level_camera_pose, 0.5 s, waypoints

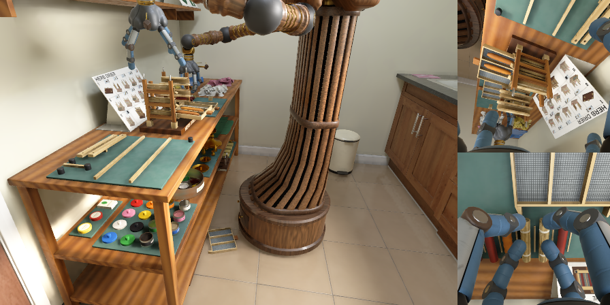R -242 389 1698, -1 100 0, -82 -1 -57, 38, tips 0 -29 179, 29 0 179, 0 29 179, -29 0 179. L -286 121 1061, -6 97 25, -54 18 -83, 180, tips 0 100 179, 146 0 157, 0 -99 179, -145 0 158. Base. Camera 1302, 0 44 90, 100 0 0
R440597675499600500418499443038t500500500i500500500m500500500r500500500 L428530515494597525446518417180t500500500i500500500m500500500r500500500 B500500500

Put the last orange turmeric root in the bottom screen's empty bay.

R428606692500600500418499442038
